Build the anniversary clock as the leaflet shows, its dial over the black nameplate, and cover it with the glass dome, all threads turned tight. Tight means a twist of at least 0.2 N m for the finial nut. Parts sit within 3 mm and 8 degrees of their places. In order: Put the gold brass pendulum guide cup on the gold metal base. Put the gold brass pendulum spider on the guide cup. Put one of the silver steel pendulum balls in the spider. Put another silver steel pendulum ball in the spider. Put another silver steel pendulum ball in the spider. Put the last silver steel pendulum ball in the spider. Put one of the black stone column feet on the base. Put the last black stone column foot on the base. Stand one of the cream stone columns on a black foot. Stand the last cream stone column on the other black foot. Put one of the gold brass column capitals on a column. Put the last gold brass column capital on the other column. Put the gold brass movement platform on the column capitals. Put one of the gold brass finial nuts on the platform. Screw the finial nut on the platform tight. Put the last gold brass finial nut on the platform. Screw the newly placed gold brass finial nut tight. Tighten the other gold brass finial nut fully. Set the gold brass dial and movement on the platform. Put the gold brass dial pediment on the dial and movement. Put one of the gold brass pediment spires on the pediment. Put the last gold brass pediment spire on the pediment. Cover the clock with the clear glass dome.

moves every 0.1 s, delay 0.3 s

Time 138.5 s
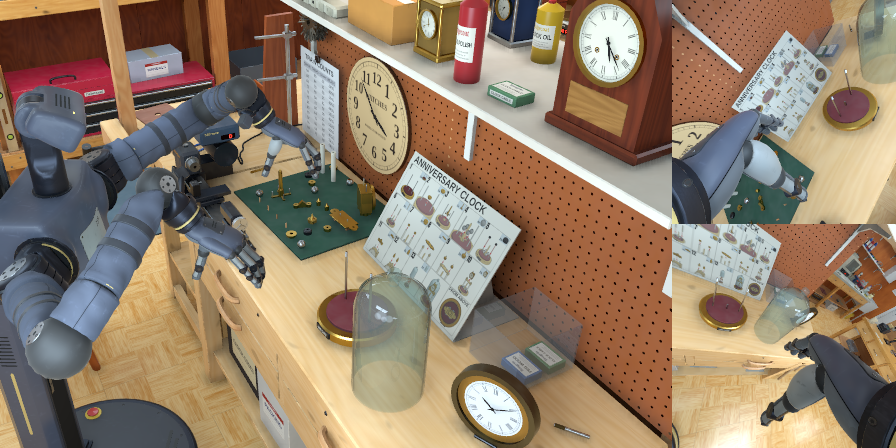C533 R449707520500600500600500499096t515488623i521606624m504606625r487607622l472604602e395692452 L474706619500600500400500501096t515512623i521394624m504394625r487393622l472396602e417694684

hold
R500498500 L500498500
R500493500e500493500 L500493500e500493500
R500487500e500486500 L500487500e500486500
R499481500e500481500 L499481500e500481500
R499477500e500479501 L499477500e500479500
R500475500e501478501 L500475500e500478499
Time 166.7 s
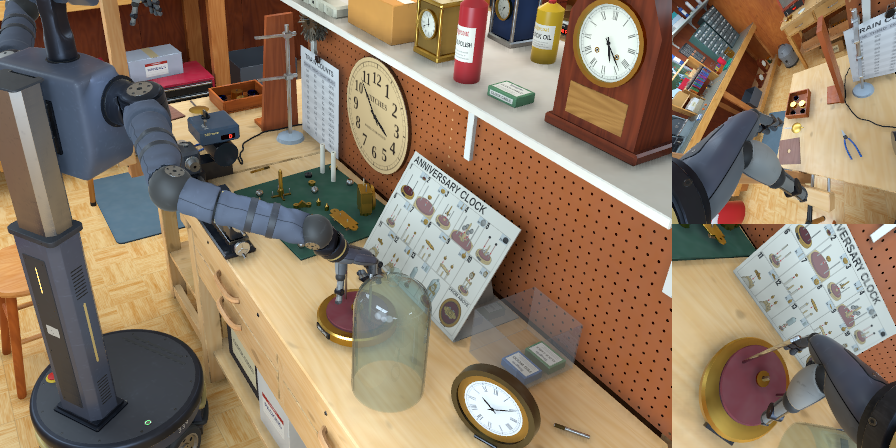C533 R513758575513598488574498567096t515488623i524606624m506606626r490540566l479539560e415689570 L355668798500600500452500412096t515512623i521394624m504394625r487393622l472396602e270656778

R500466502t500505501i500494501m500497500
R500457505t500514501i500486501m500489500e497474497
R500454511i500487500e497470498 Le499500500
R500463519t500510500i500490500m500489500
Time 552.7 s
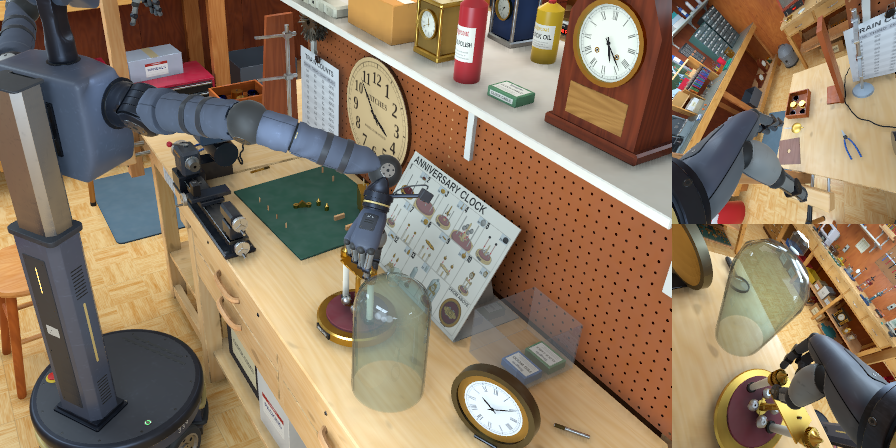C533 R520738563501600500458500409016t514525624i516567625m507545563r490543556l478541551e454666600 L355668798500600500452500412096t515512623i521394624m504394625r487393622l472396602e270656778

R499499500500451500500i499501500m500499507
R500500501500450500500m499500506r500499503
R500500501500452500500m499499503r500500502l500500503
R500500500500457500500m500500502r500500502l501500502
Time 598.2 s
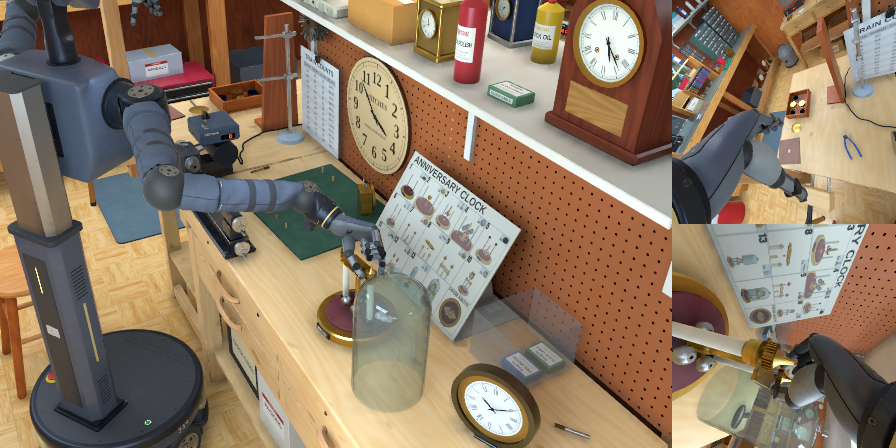C533 R520739566528556422594500533016t515525625i515568626m507543574r490540566l478539559e413688569 L355668798500600500452500412096t515512623i521394624m504394625r487393622l472396602e271657778

hold
Rt500502500i500498500
Rt500506500i500494500
Rt500506500
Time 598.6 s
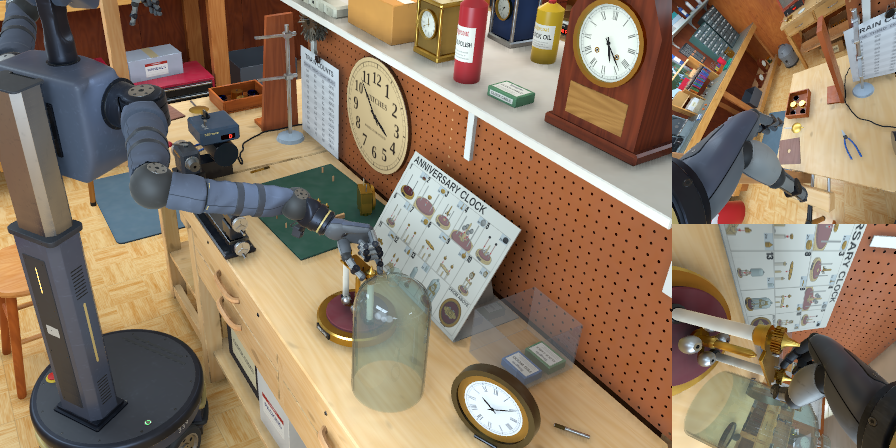C533 R519739565538556426589500546016t515525625i515568626m507543574r490540566l478539560e407686567 L355668798500600500452500412096t515512623i521394624m504394625r487393622l472396602e271657778

Rt500506500i500494500
Rt500508498i501492498
Rt501520493i503479492m500500497r500500497l501501498
Rt503532486i506469485
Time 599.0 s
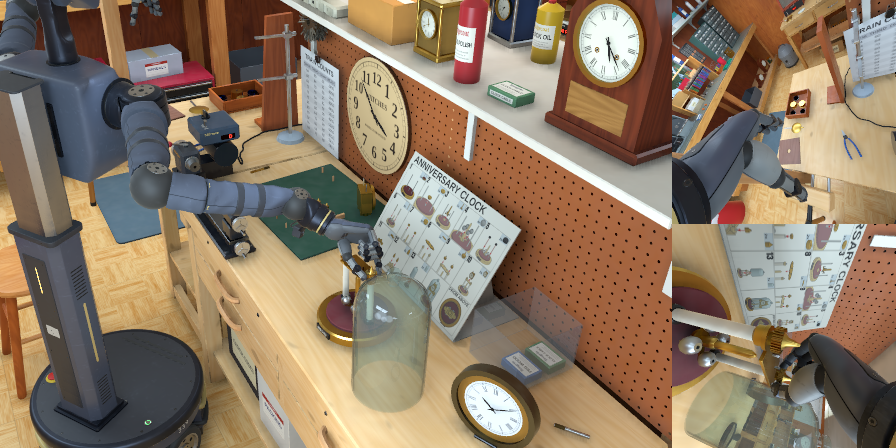C533 R519739565538556426589500546011t515528625i515565626m507543574r490540566l478539560e407686567 L355668798500600500452500412096t515512623i521394624m504394625r487393622l472396602e271657778

Rt504534485i506468484m500500497l501501497
Rt504535485i506468485m500500497r500500497l501500498
R500499500500504500500m500500497l501500498
R501499501500510500500m500500497r500500497l500500498
R502499501500514500500m500500497r500500497l500500498
R502500500500516500500
R502500499500516500500t504534485m500500497r500501497l500501498
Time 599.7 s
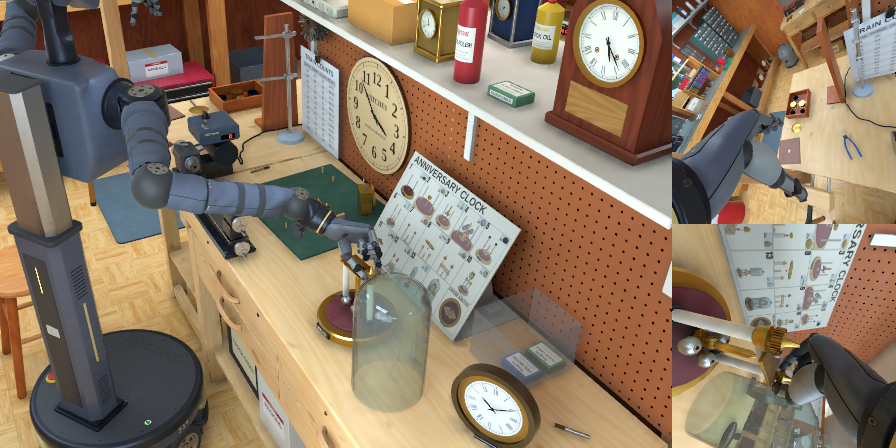C533 R519739565537556426590500544009t515529625i516562625m507544569r490540562l479540556e408686567 L355668798500600500452500412096t515512623i521394624m504394625r487393622l472396602e271657778

R502500499499515500500
R503500498499516500500i505469485m500500497r500501498l500501498
R503500499500516501500
R502500499500515501500
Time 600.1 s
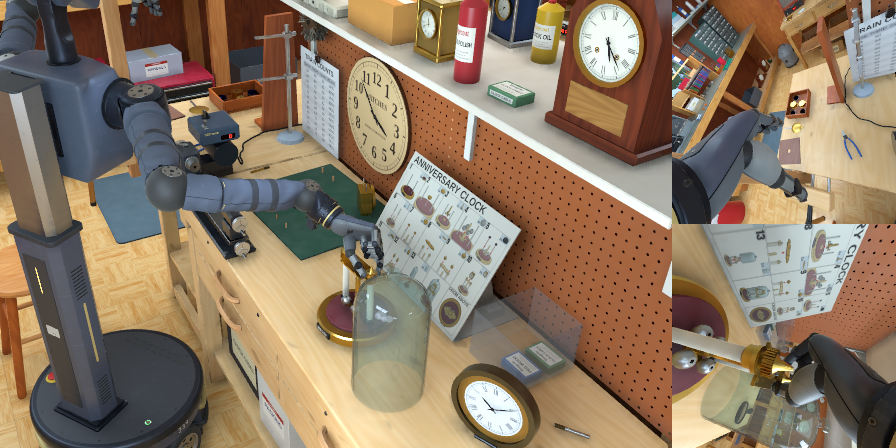C533 R520739566520556420597499523008t514530624i516562625m507544566r490540559l479540554e415689570 L355668798500600500452500412096t515512623i521394624m504394625r487393622l472396602e271657778

R502500499500515500500t506535485m500501499r500501499l500501499e521506512
R502500499500516500500
R501499499500516500500
R501499499500511500500t507535485i505470486r500502499
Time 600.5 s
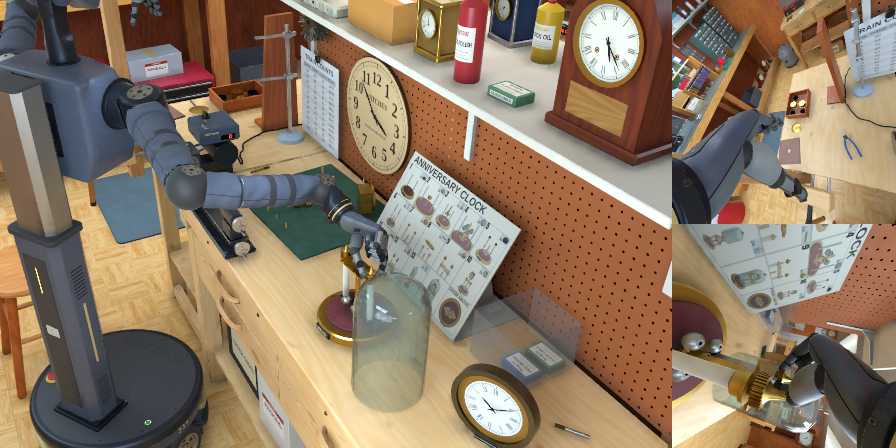C533 R520739566500556417600500500008t514529625i516562625m507544563r490541557l478541552e424691574 L355668798500600500452500412096t515512623i521394624m504394625r487393622l472396602e271657778

R500500499500505500500
hold
hold
Rt507534486i504471487
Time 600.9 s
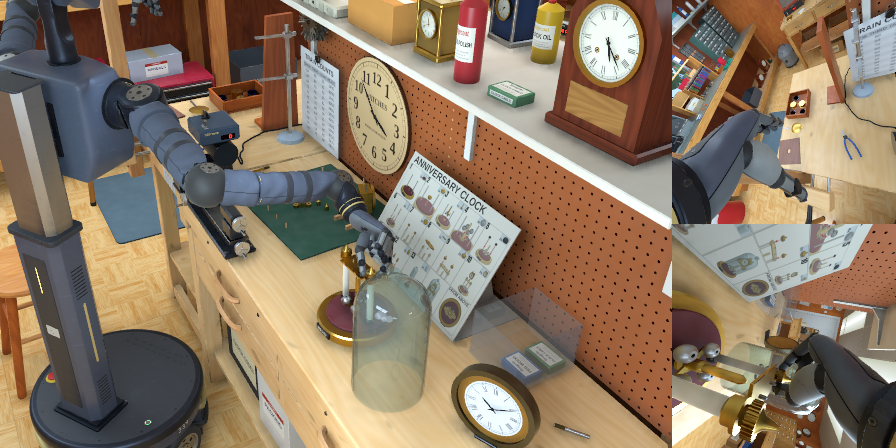C533 R521739565484556419598499480009t514529625i516561625m507545563r490542556l478542551e432692579 L355668798500600500452500412096t515512623i521394624m504394625r487393622l472396602e271656778

Rt504517495i502485495
Rt500499500i499500500
Rt500498500i499502500
Rt500497500i500502500
Rt500497500i500503500
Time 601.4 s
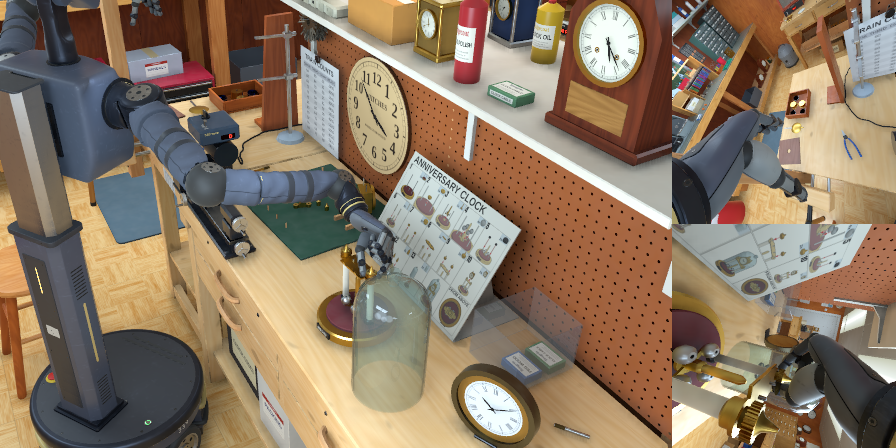C533 R520739565483556419598499479010t514529625i517562625m507545563r490543556l478542551e432692579 L355668798500600500452500412096t515512623i521394624m504394625r487393622l472396602e271656778

Rt501495500i500505500m500499503r500498502l500499502
Rt501497500i499505500m500499507r500499504
Rt501499500i499503500m500498507r500498507l501498506
Rt500501500i499500500m499500506l501499503
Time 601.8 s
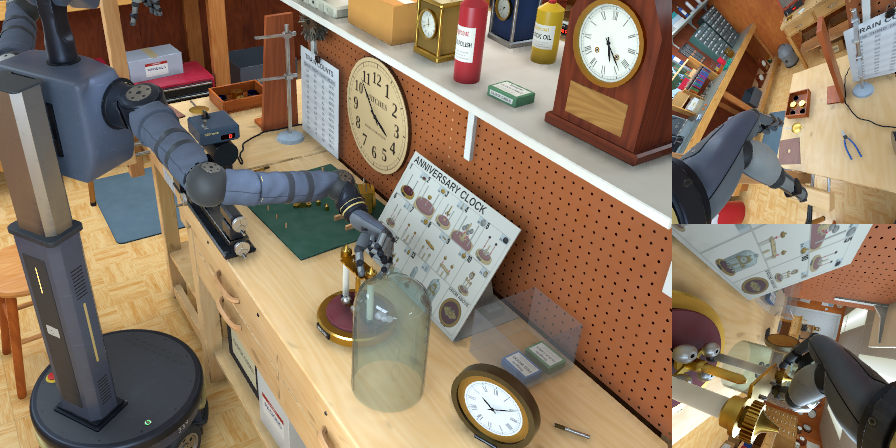C533 R520739565482556419598500478016t514525625i516567625m507544563r490543556l478542551e433692579 L355668798500600500452500412096t515512623i521394624m504394625r487393622l472396602e271656778

Rt500502500m499500505r500500504
R499499501500495500500m499501503r500500502l501499503
R498498501500488500500m500500502r500500502
R496498499500484500500m500500502
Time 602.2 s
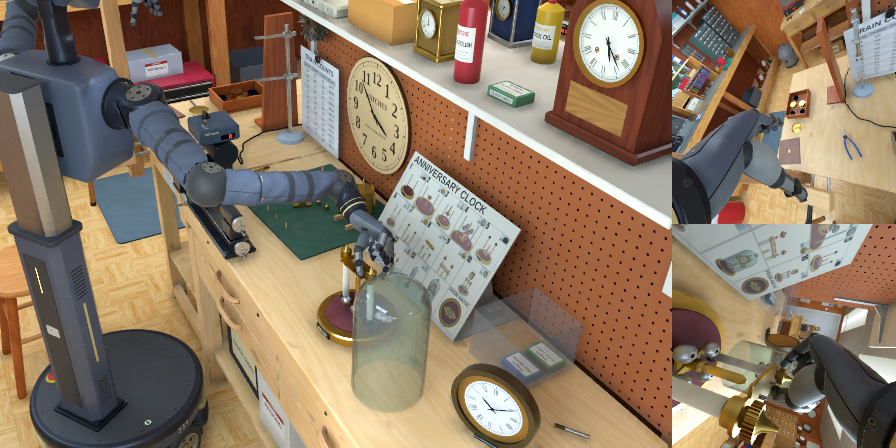C533 R520739565482556419598500478018t515523625i515570626m506543571r490541563l479540556e433692579 L355668798500600500452500412096t515512623i521394624m504394625r487393622l472396602e271656778

R496499499500482500500r500500502l500500502
R497500500500482500500r500499501
R497500500500482500500e474499488
R497500500500481500500
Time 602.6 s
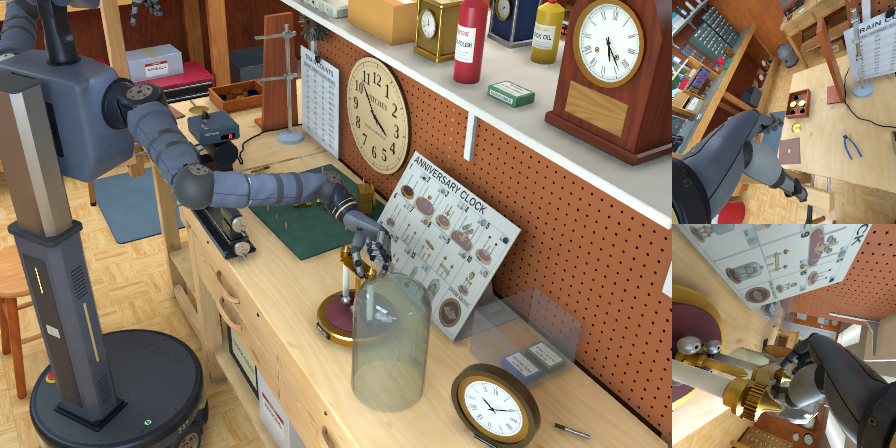C533 R520738565498556417600500497016t515525625i515569626m506543574r490541565l479539559e427691575 L355668798500600500452500412096t515512623i521394624m504394625r487393622l472396602e271656778

R497500499500481500500
R497500499500482500500
R497501499500482500500
R498501499500487500500
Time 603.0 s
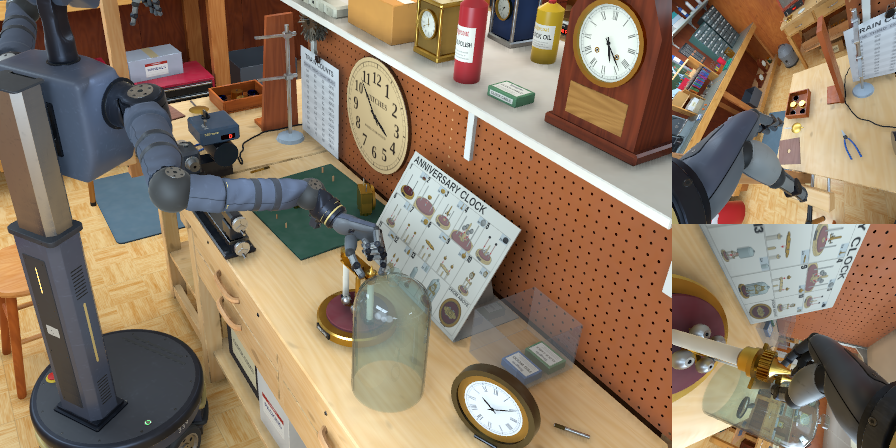C533 R520738566521556420597500525016t515525625i515569626m506543574r490540566l479539560e415690570 L355668798500600500452500412096t515512623i521394624m504394625r487393622l472396602e271656778

hold
R500501500501499500500
Rt501502500i500499500
Rt500506500i500495500
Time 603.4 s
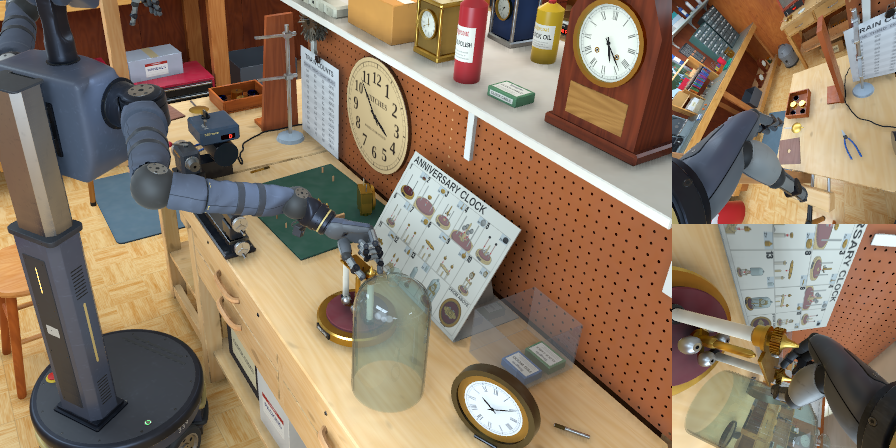C533 R519739565538556426589500546016t515525625i515569626m506543574r490540566l479539560e407686567 L355668798500600500452500412096t515512623i521394624m504394625r487393622l472396602e271656778

Rt500506500
Rt500506500i500494500
Rt500500499i500494500
Rt501509498i501492498m500501500
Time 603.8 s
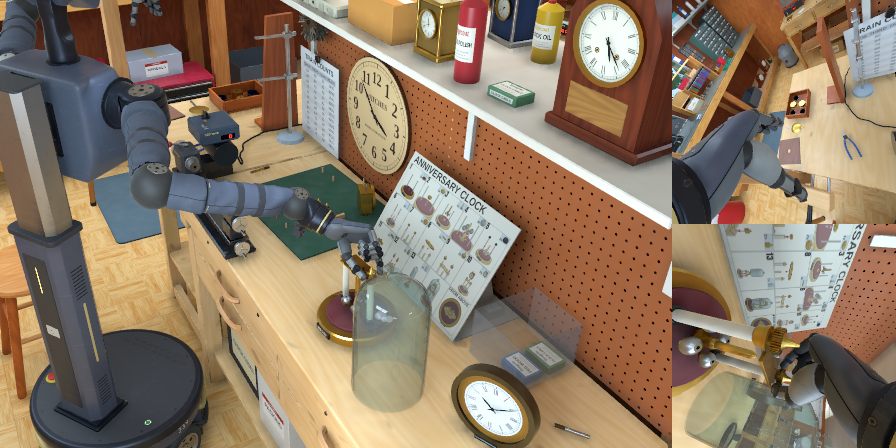C533 R519739565538556426589500546012t515528625i515567626m506543574r490540566l479539560e407686567 L355668798500600500452500412096t515512623i521394624m504394625r487393622l472396602e271656778

Rt502522493i503481493m500500497r500501498l500500498
Rt503534486i505471486r500500497
Rt504536484i506469485m500500497l501500497
Rm500500497r500500497l501501497
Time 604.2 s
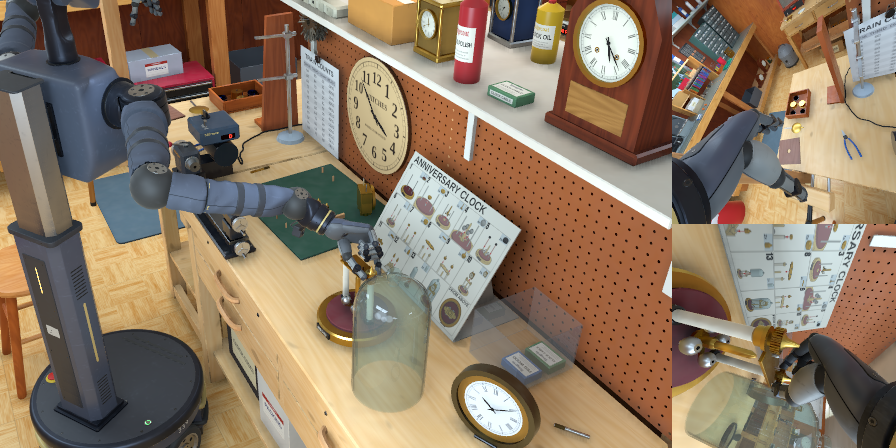C533 R519739565538556426589500546010t515529625i515564626m506543574r490540566l479539560e407686567 L355668798500600500452500412096t515512623i521394624m504394625r487393622l472396602e271656778

Ri505468485m500500497r500500497
R501500501500504500500t504534485m500500497l500500498
R502499501500511500500m500500497r500500497l500500498
R502499501500512500500
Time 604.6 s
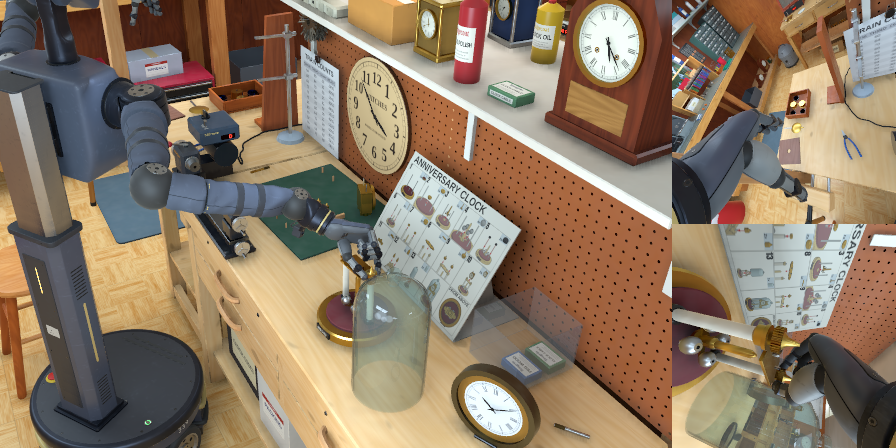C533 R519739565538556426589500546008t515531624i515563625m506543570r491540562l479540556e407686567 L355668798500600500452500412096t515512623i521394624m504394625r487393622l472396602e271656778

Ri506469485m500500497r499501497l500501498
hold
Ri506470486m500500497l500501498
hold
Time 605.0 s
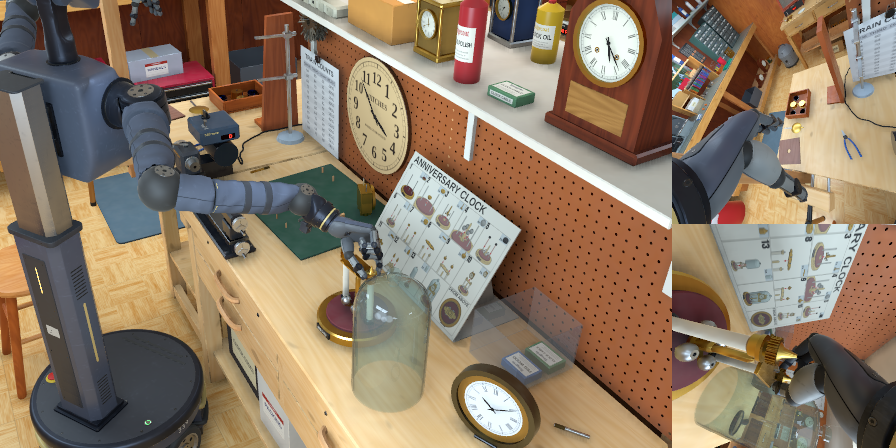C533 R520739565528556423594500534008t514530625i515562625m506544567r491540559l479540554e410688568 L355668798500600500452500412096t515512623i521394624m504394625r487393622l472396602e271656778

Rm500501498r500501499l500501498
hold
R499498499
Rr500501499
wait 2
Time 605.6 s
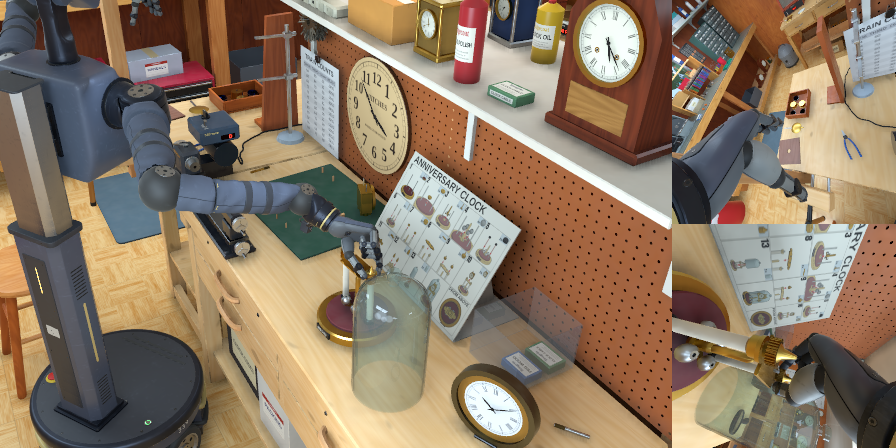C533 R520739565529556423594500535009t514530625i515562625m506545563r490542557l478542551e411688568 L355668798500600500452500412096t515512623i521394624m504394625r487393622l472396602e271656778

R500499500499505500500
R501499500499510500500
R501498500500511500500e512507505
R501498500500511500500t506536484r500501500
R501499500500509500500
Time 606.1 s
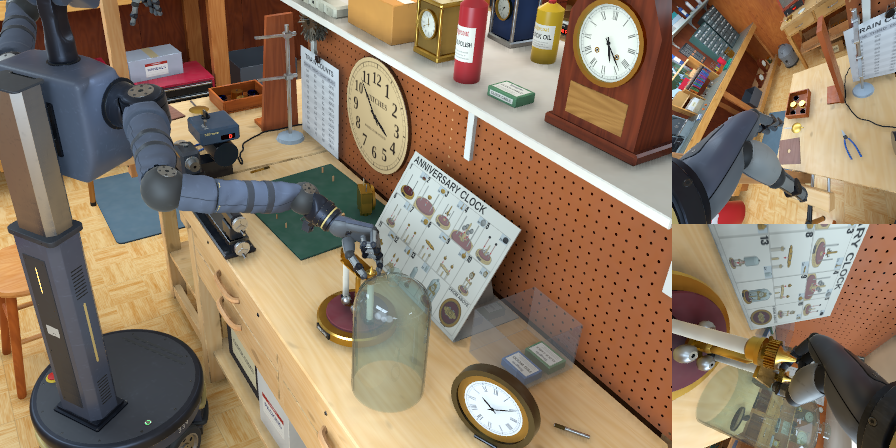C533 R520739565525556421595500530009t514530625i515562625m506545563r490542556l478542551e412688568 L355668798500600500452500412096t515512623i521394624m504394625r487393622l472396602e271656778

R499499500500499500500
hold
hold
hold
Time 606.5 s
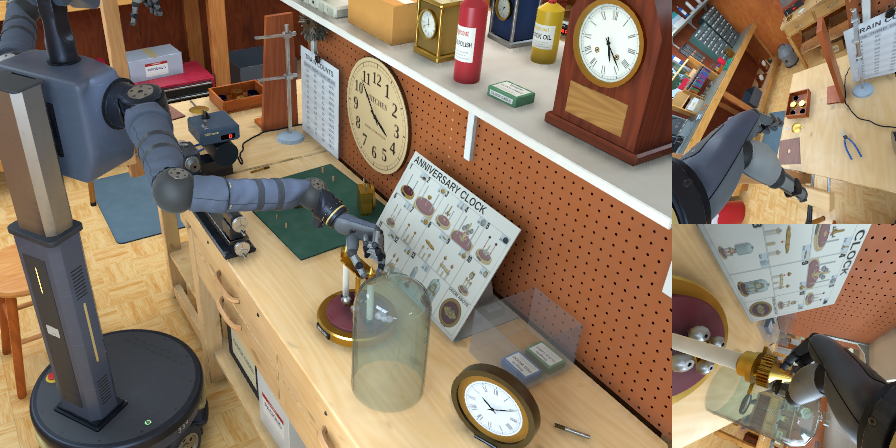C533 R520739565515556419598500518009t514529625i515562625m506545563r490543556l478542551e417691570 L355668798500600500452500412096t515512623i521394624m504394625r487393622l472396602e271656778

hold
R499499499500505500500
R500499499500509500500
R500499499500511500500
R500499499500511500500
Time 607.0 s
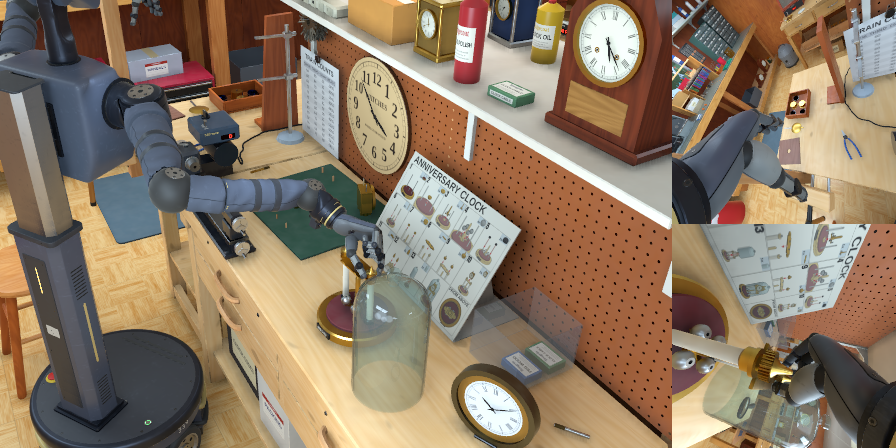C533 R520739565518556419598500522009t514530625i515562625m506545563r490543556l478542551e415690570 L355668798500600500452500412096t515512623i521394624m504394625r487393622l472396602e271656778

R500499499499508500500
R499499499499505500500
R499498499500505500500
R499499499500505500500
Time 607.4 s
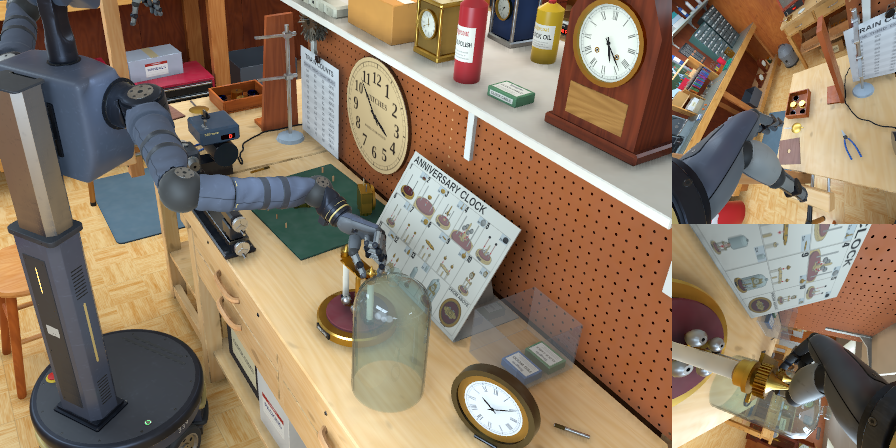C533 R520739565507556418600500508009t514529625i515562625m506545563r490543556l478542551e420691572 L355668798500600500452500412096t515512623i521394624m504394625r487393622l472396602e271656778

R500499497500504500500
R500499497500504500500
R500499497500507500500
R500500496500510500500
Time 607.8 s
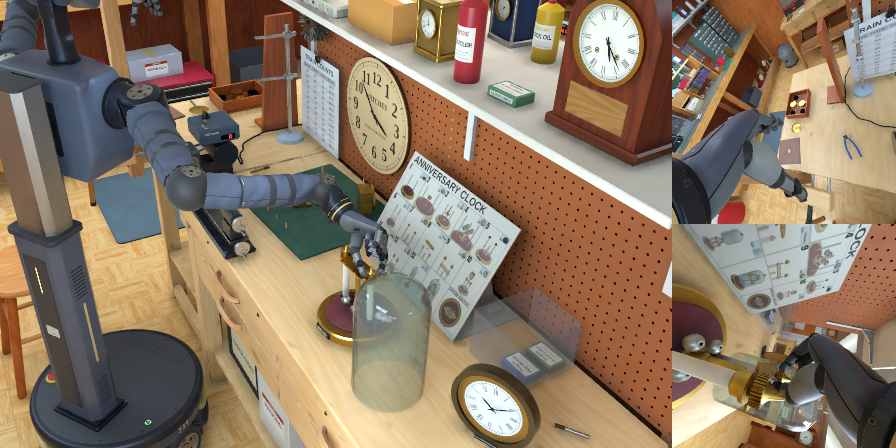C533 R520739566502556417600500502008t515530625i515562625m506545563r490543556l478542551e423691574 L355668798500600500452500412096t515512623i521394624m504394625r487393622l472396602e271656778

R500500496499511500500
R500499496499510500500
R499499495500506500500
R498499495500503500500
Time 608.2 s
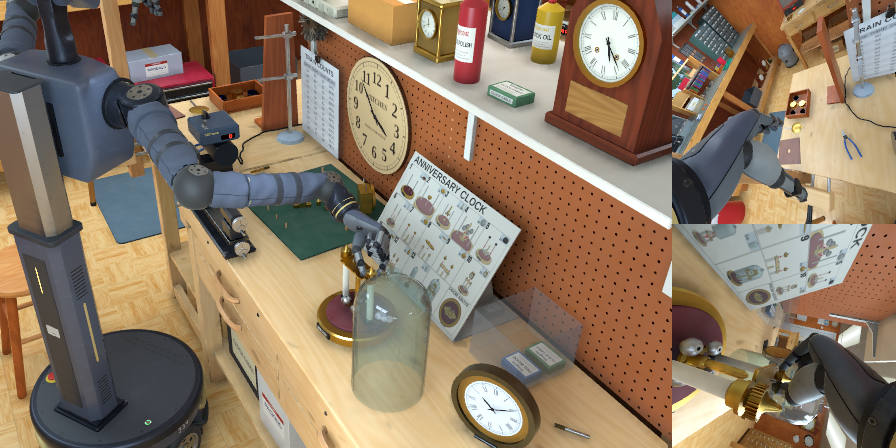C533 R520739566494557418600500492008t515530625i515562625m506545563r490543556l478542551e427692576 L355668798500600500452500412096t515512623i521394624m504394625r487393622l472396602e271656778

hold
hold
R499499499500500500500
hold
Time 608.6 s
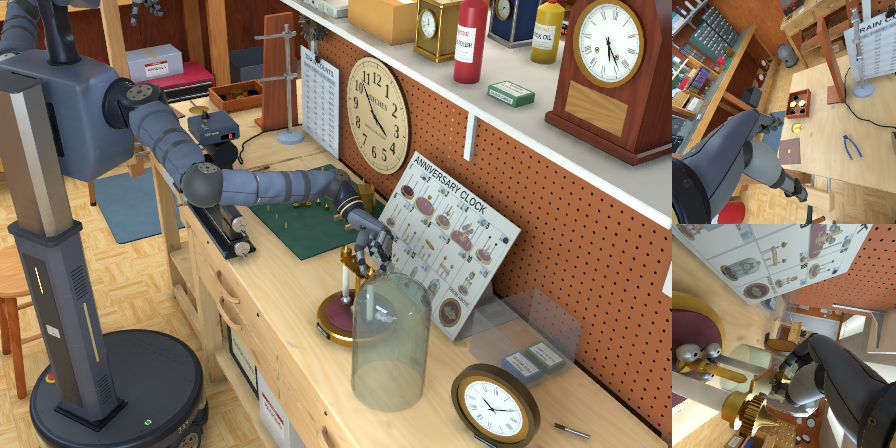C533 R520739566487556418599500484008t515530625i516562625m506545563r490543556l478542551e431692578 L355668798500600500452500412096t515512623i521394624m504394625r487393622l472396602e271656778

hold
Rt499522489i504478489
Rt497508497i503486494l500500501
Rt496503499i501491496m500500501r500499501
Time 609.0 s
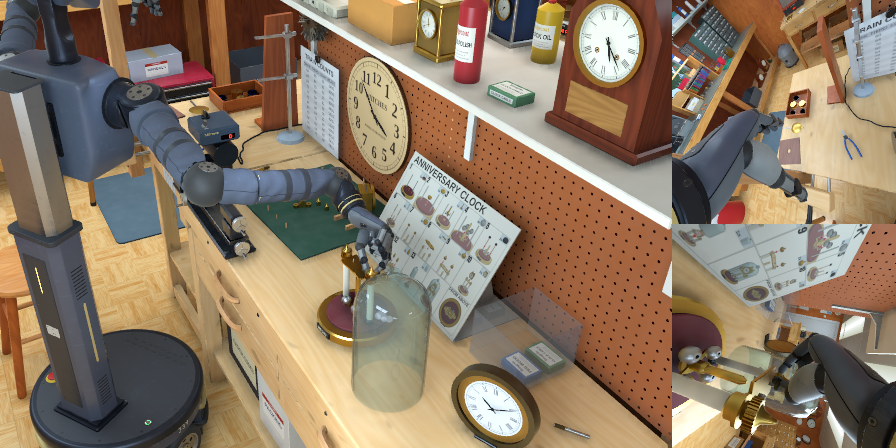C533 R521738568487557419599500484000t520539622i516557624m506544563r490543556l478542551e431692578 L355668798500600500452500412096t515512623i521394624m504394625r487393622l472396602e271656778

Rt495497501i499496498m500500503r500499502l501499502
Rt494491503i498501500m500500504r500499503l501499503
Rt495489503i499503501m500500502l501500501
Rt495486504i499505502m500500502r500498503l500500502
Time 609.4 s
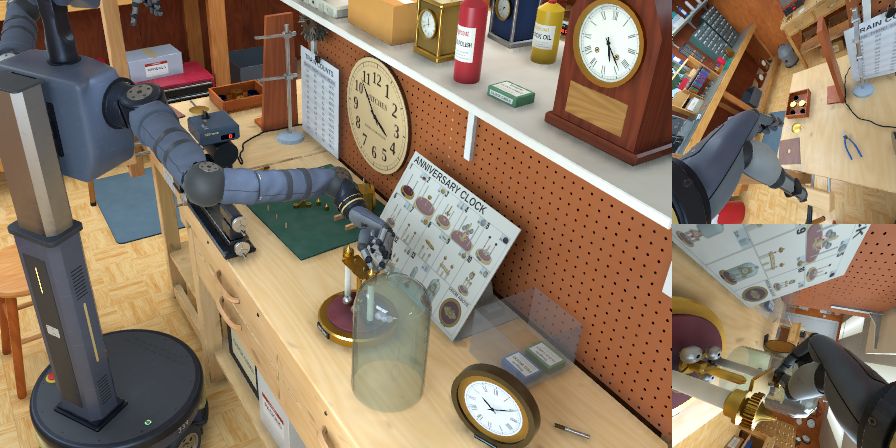C533 R521738568488557419599499484000t521547619i518555623m506545563r490543556l478542551e431692578 L355668798500600500452500412096t515512623i521394624m504394625r487393622l472396602e271656778

Rt494480505i499509502m500500502r500498504l500500503
Rt494477506i499511502m500498505r500499503l501498506
Rt493475506m500498505r500500502l500498505
Rt492474506m500499504r500500502l500499503
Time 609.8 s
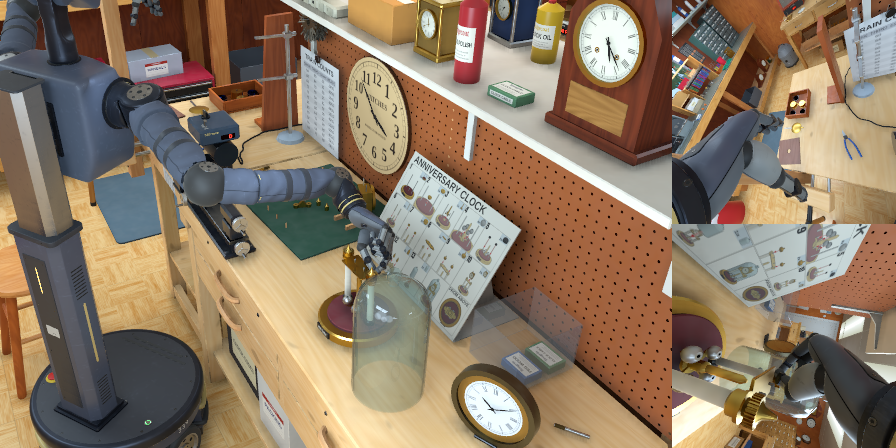C533 R521738568487557419599499484000t521547618i516559624m507544566r490542560l479541553e431692578 L355668798500600500452500412096t515512623i521394624m504394625r487393622l472396602e271656778

Rt490472506r500500502
Rt490470505m500501502r500500502
Rt490469504r500500502
Rt493476502
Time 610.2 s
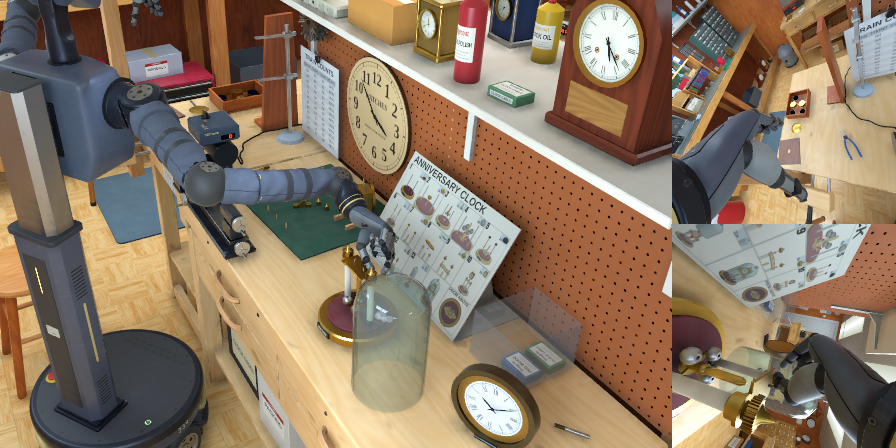C533 R522738568487557419599499484000t521541620i515570626m507542572r490540563l478539559e432692578 L355668798500600500452500412096t515512623i521394624m504394625r487393622l472396602e271656778

Rt501502500m500500501
R501501503t505513500 L500501501
Rt505514499 L499501502
R501500502t503509499
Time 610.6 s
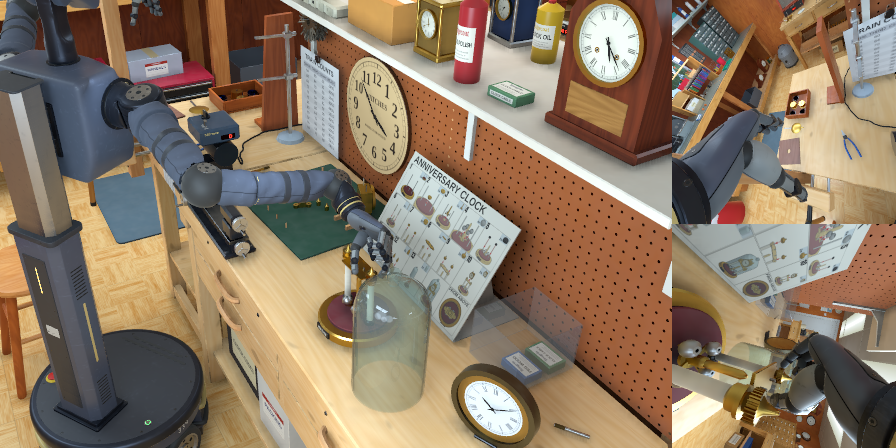C533 R520738565486556419599500483033t510509625i515570626m507543573r490540566l478539559e431692578 L355668797500600500452500412096t515512623i521394624m504394625r487393622l472396602e271656778

L499499499
hold
R500500499
R500498499t500498500i500502499e500494500 L501500500
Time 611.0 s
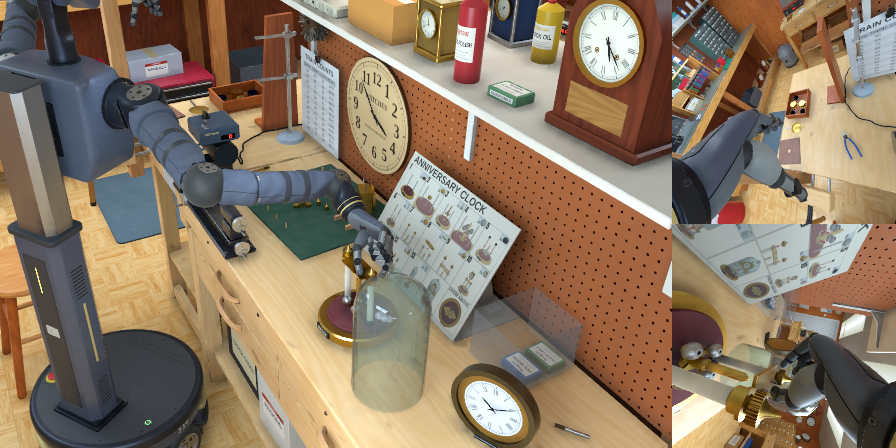C533 R520739566486556418599500483019t514523624i515570626m507543574r490540566l478539559e431692578 L354668798500600500452500412096t515512623i521394624m504394625r487393622l472396602e270657778

R499491497500501500500e498494499 L501500500
R498485496i500502500
R499484499
R499484505499499500500
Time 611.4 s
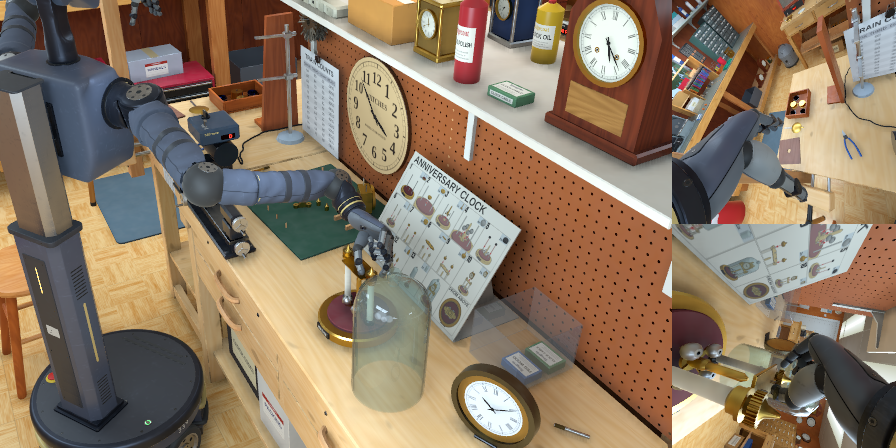C533 R520738566486556418599500484017t515524624i515571626m507543574r490540566l478539559e431691578 L355668798500600500452500412096t515512623i521394624m504394625r487393622l472396602e270656778

R498483511498496500500
R496484513498495500500
R494490511499494500500i500499499
R493496510498493500500
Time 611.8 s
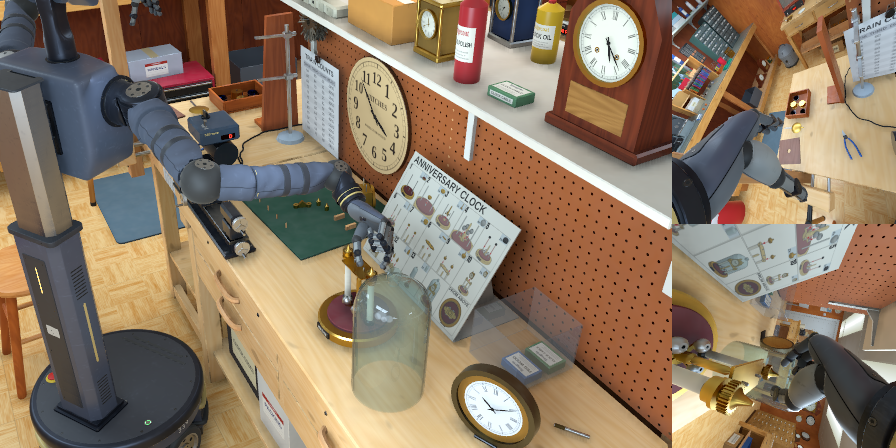C533 R520732566486556418599500483020t515523624i515573626m507543574r490540566l478539559e430689577 L354668798500600500452500412096t515512623i521394624m504394625r487393622l472396602e270656778

R490499512497490500500
R488500516496487500500
R485501519496485500500
R484501520496483500500e478499490
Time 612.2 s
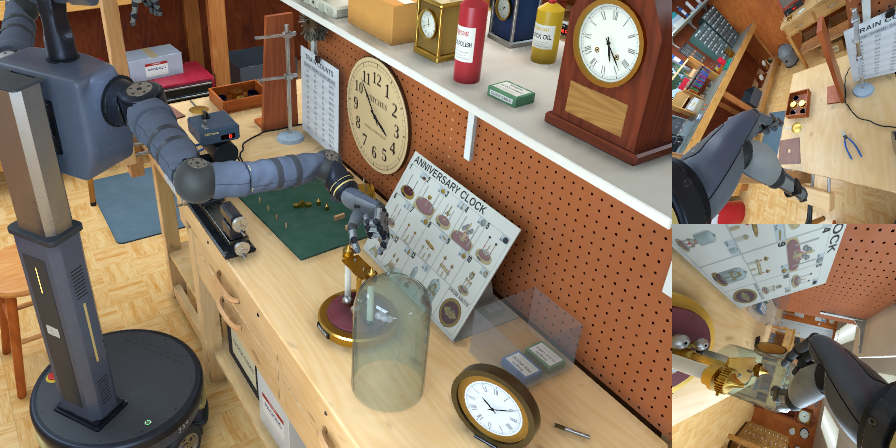C533 R518727571494554416600499493020t515523624i515572625m507543574r490540566l478539559e427688575 L355668798500600500452500412096t515512623i521394624m504394625r487393622l472396602e270656778

R484502520496483499500
R484504519496484499500
R485505518496485499500
R487504515497487499500
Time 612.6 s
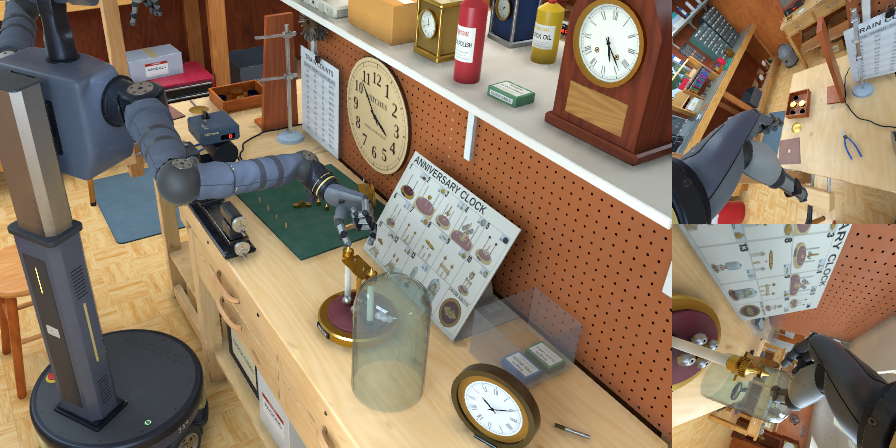C533 R513727579514548414599499516020t515523624i515572625m507543574r490540566l478539559e418686571 L355668798500600500452500412096t515512623i521394624m504394625r487393622l472396602e270656778

R491503511498490500500
R494505507498493500500e495491498
R497512502498495500500e501485499
R500516498499496500500e505486501
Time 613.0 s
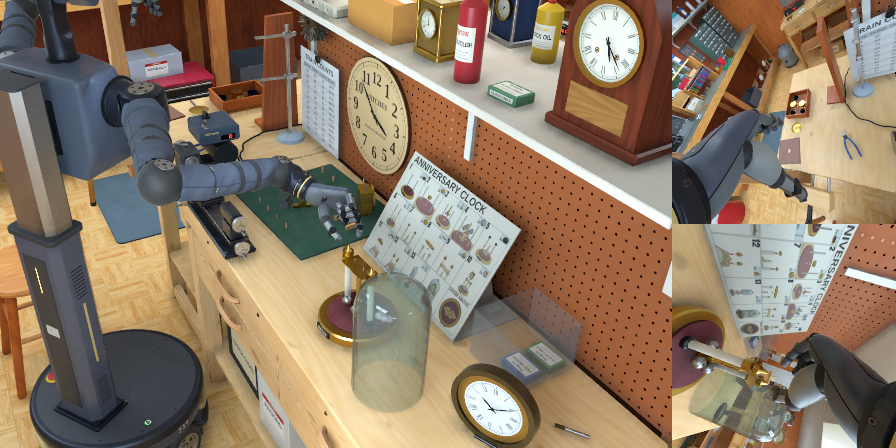C533 R506729588536543417592499540020t515523624i515572625m507543574r490540566l478539559e409684567 L355668798500600500452500412096t515512623i521394624m504394625r487393622l472396602e270656778

R502516495500497500500e506489501
R503513494e507494502
R503512494e507494502
R502511495e509492503 L500500500
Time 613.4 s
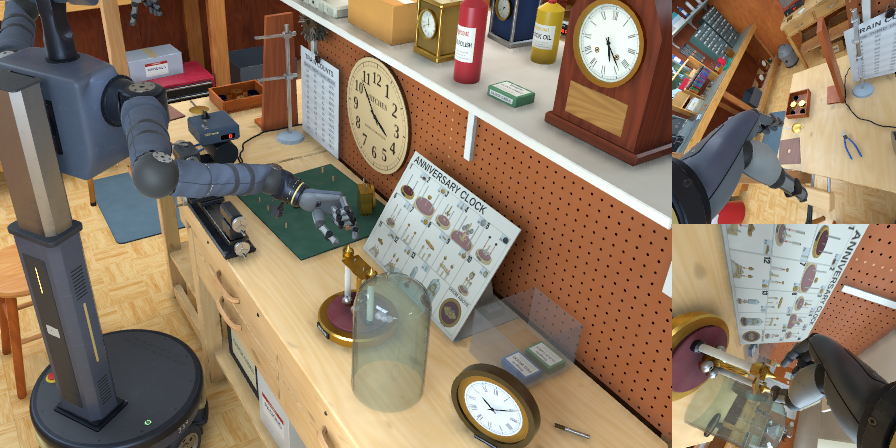C533 R506733589542541419589500546020t515523624i515572625m507543574r490540566l478539559e409679567 L355668798500600500452500412096t515512623i521394624m504394625r487393622l472396602e270656778

R501506497e507495503
hold
hold
Rt501501500i500499500
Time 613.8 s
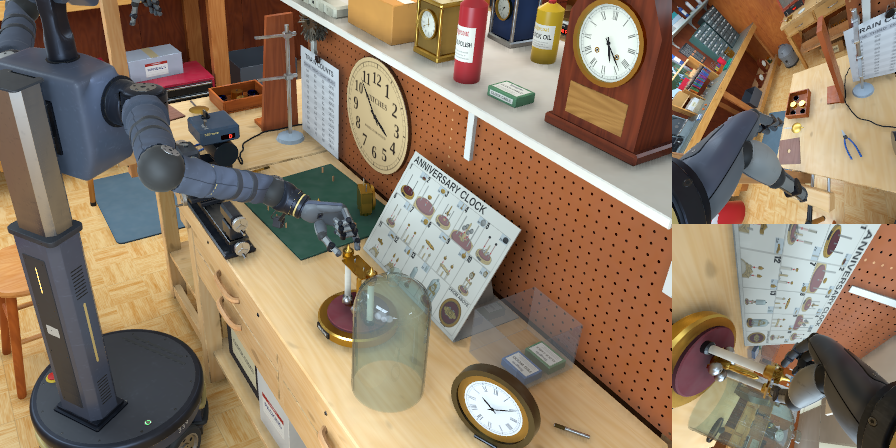C533 R507739586543541420588500547020t515523624i515572625m507543574r490540566l478539559e413676568 L355668798500600500452500412096t515512623i521394624m504394625r487393622l472396602e270656778

R500500500t501504500i500496500
Rt500504500
R501500500500501500500t500504500i500496500
R501500500500505500500t500504500i500496500
R501500501500509500500i500496500
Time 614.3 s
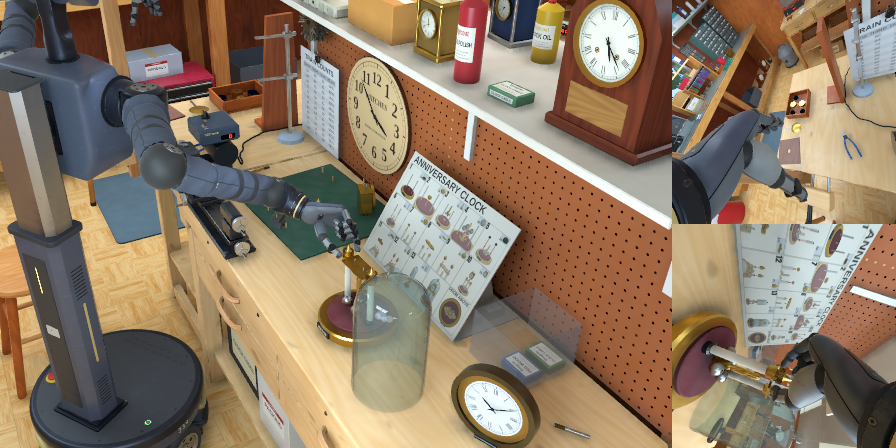C533 R507739586543541420588500547017t515525624i515570625m507543574r490540566l478539559e413676568 L355668798500600500452500412096t515512623i521394624m504394625r487393622l472396602e270656778

R502500501500510500500t500503500i500496500
R502500501500511500500t500499500i500496500
R502499501500511500500t501511497i502490497m500500499r500500499l501500499
R502499501500511500500t502524492i503478492m500500497r500500497l501500497
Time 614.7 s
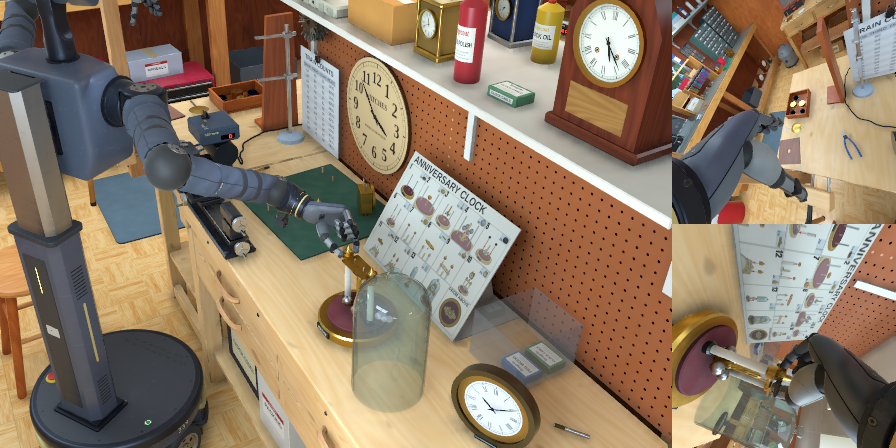C533 R507739586537541417591500541011t515528624i515566625m507543574r490540566l478539559e416677569 L355668798500600500452500412096t515512623i521394624m504394625r487393622l472396602e270656778

R501500500500511500500t504534486i506470486
R501500501500511500500i505471487m500500497r500500497
R502499502499510500500t504533486i506470486m500500497r500500497l500500498
R502499502499510500500m500500497l500500498
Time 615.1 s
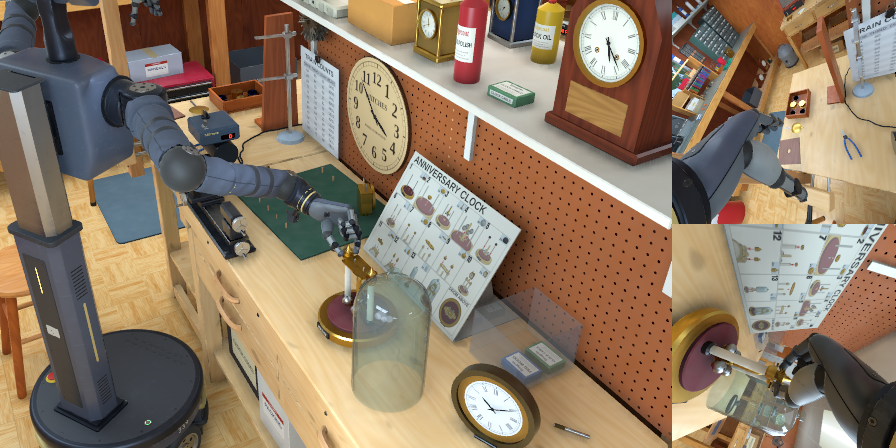C533 R508739586523541412597500525010t515529624i516563625m507543573r490540565l479539558e423679572 L355668798500600500452500412096t515512623i521394624m504394625r487393622l472396602e270656778

R502500501500511500500m500500497r500500497l501501498
R502500501500511500500m500500497r500500497l501501498
R502499501500511500500e513506509
R502499500500511500500i505471487m500500497r500501498l500500498
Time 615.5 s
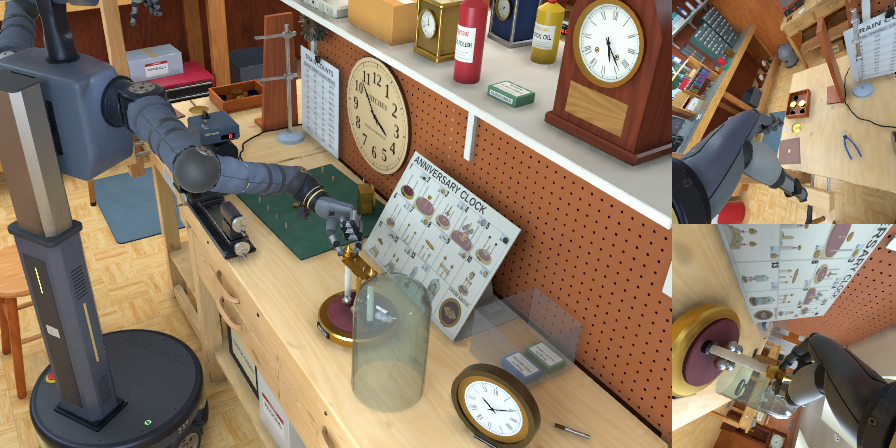C533 R508739586509540409600500510008t515530624i515563625m507543569r490540561l479539555e429681576 L355668798500600500452500412096t515512623i521394624m504394625r487393622l472396602e270656778

R501499500500511500500
R501499500500510500500
R501500500500507500500t506534485i504472487m500501498r499501499l500501499
hold
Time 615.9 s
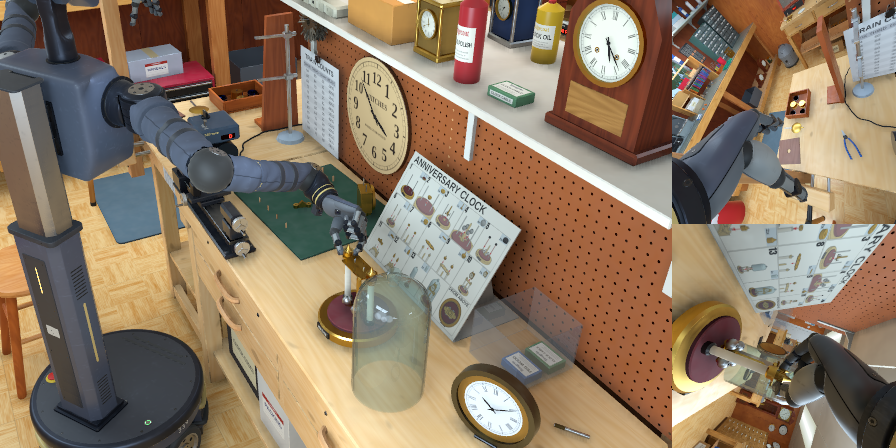C533 R508739586493541409600500493008t514529624i516562624m507543566r491540558l479540553e435684580 L355668798500600500452500412096t515512623i521394624m504394625r487393622l472396602e270656778

hold
Ri505473488m500501499r500501499l500501499
Rt505526491i504479492
Rt501509498i501493498
